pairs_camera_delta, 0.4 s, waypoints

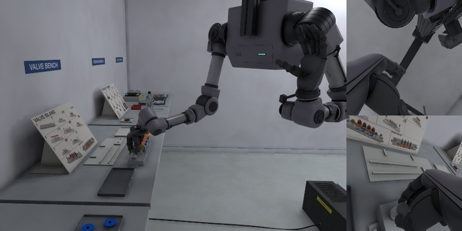R -198 180 1238, -1 97 23, -67 -17 72, 17, tips 14 30 124, 22 63 125, 5 61 125, -12 42 56, -28 39 51. L 334 -196 694, -73 -55 -41, -59 81 -3, 96, tips 15 12 123, 26 -105 124, 5 -106 125, -16 -106 122, -40 -102 103. Base. Camera 545, 1 -97 -24

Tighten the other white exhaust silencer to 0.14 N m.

R: position x=-2 y=-1 z=-2 rotation rx=+0.1 ry=+47.8 rz=+11.8 grip=-15 thumb thumb_x=+3 thumb_y=+13 thumb_z=-4 index index_x=-1 index_y=-7 index_z=-2 middle middle_x=+0 middle_y=-5 middle_z=-2 ring ring_x=+0 ring_y=+0 ring_z=+0 little little_x=+0 little_y=+0 little_z=+1 | L: position x=+0 y=+0 z=+0 rotation rx=+0.1 ry=+0.1 rz=-0.4 thumb thumb_x=+0 thumb_y=+0 thumb_z=+0 index index_x=+0 index_y=+0 index_z=+0 middle middle_x=+0 middle_y=+0 middle_z=+0 | base forward=+0 left=+1 turn_left=+0.0
